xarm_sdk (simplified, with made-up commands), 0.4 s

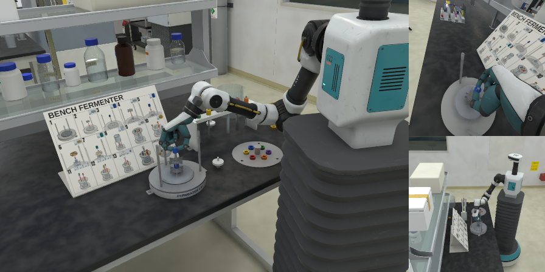R 455 -266 123, 6 37 -93, 99 -16 0, 6, tips 18 32 106, 18 60 108, 6 45 62, -10 42 56, -22 42 51. Base. Camera 495 752 710, -12 -88 -46, -99 16 -4
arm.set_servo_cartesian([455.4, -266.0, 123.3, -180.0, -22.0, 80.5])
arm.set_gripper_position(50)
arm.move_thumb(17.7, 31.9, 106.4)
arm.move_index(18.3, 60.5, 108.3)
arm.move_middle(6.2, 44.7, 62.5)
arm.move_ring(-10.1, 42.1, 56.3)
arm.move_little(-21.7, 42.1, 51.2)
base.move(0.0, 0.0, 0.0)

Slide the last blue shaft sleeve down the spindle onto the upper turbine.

arm.set_servo_cartesian([455.1, -265.4, 99.7, -180.0, -22.0, 80.5])
arm.set_gripper_position(0)
arm.move_thumb(17.9, 37.1, 104.0)
arm.move_index(19.3, 53.8, 105.5)
arm.move_middle(6.2, 44.7, 62.4)
arm.move_ring(-10.6, 41.6, 56.8)
arm.move_little(-21.2, 41.2, 51.9)
base.move(-0.1, 0.1, 0.0)
